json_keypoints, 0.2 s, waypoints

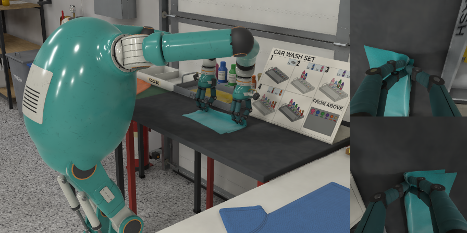R 487 -298 825, -6 0 -100, -100 0 6, 0, tips 0 -7 144, 12 6 146, -12 7 145. L 489 -93 825, -5 -1 -100, 100 0 -5, 0, tips 0 3 144, 12 -14 145, -12 -9 147. Base. Camera -768 -1503 1468, 57 74 -34, 79 -61 -1
{"right": {"points": [493.5, -297.6, 944.5, 496.6, -298.1, 824.2, 476.7, -298.0, 825.3], "thumb": [0.0, -7.2, 143.8], "index": [11.5, 5.9, 145.6], "middle": [-11.5, 7.0, 145.4]}, "left": {"points": [494.8, -91.9, 945.1, 498.6, -92.7, 824.7, 478.6, -92.7, 825.8], "thumb": [0.0, 3.0, 144.1], "index": [11.5, -14.2, 145.0], "middle": [-11.5, -8.9, 146.7]}, "base": [0.0, 0.0, 0.000]}

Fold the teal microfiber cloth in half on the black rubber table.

{"right": {"points": [486.4, -297.7, 941.0, 500.8, -298.5, 821.3, 477.8, -298.5, 820.8], "thumb": [0.0, -14.2, 144.3], "index": [11.5, 12.9, 146.1], "middle": [-11.5, 15.0, 145.9]}, "left": {"points": [499.0, -91.5, 946.3, 504.4, -92.3, 825.9, 481.3, -92.3, 827.1], "thumb": [0.0, 12.0, 144.1], "index": [11.5, -19.7, 145.4], "middle": [-11.5, -13.4, 145.7]}, "base": [0.1, -0.2, 0.000]}
